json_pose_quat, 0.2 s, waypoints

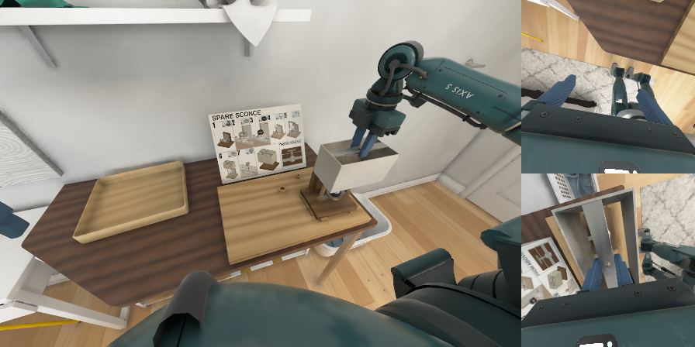R 403 -407 296, 0 0 -100, -100 3 0, 24. L 311 292 379, 0 0 -100, 0 -100 0, 110. Base. Camera 108 -26 573, 70 -23 -68, -31 -95 0
{"right": {"position": [0.403, -0.407, 0.296], "rotation": [0.001, -0.697, 0.717, 0.001], "gripper": 0.024}, "left": {"position": [0.311, 0.292, 0.379], "rotation": [0.000, 1.000, 0.000, 0.000], "gripper": 0.110}, "base": [0.000, 0.000, 0.000]}

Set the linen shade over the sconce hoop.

{"right": {"position": [0.403, -0.407, 0.266], "rotation": [-0.001, -0.704, 0.710, 0.000], "gripper": 0.000}, "left": {"position": [0.311, 0.292, 0.378]}, "base": [-0.001, 0.000, 0.000]}
